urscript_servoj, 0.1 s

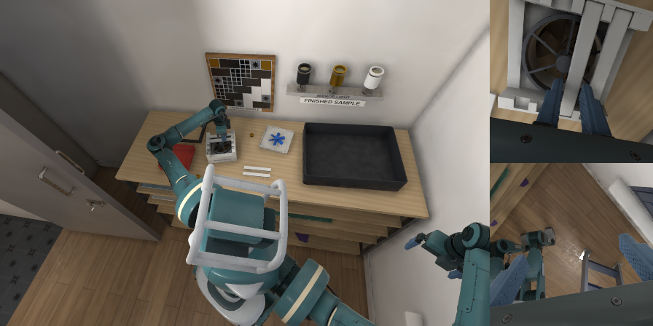R joints -2 117 18 98 119 -100 16, 362 -441 283, 0 0 -100, 0 -100 0, 110. L joints 79 82 -73 97 -91 96 -30, 404 481 98, 0 1 -100, 69 72 0, 22. Torso joints 367. Base. Camera -67 -175 1055, 37 41 -84, 66 -75 -7
servoj([-0.0376, 2.0382, 0.3208, 1.7085, 2.0800, -1.7532, 0.2721]) # right
rq_move(0) # right
servoj([1.3709, 1.4364, -1.2732, 1.6892, -1.5922, 1.6755, -0.5198]) # left
rq_move(204) # left
set_torso([0.367])
set_base([0.000, 0.000, 0.0000])

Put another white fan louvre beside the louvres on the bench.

servoj([1.3599, 1.4328, -1.2791, 1.6843, -1.5967, 1.6596, -0.5209]) # left
set_base([0.000, 0.000, 0.0001])
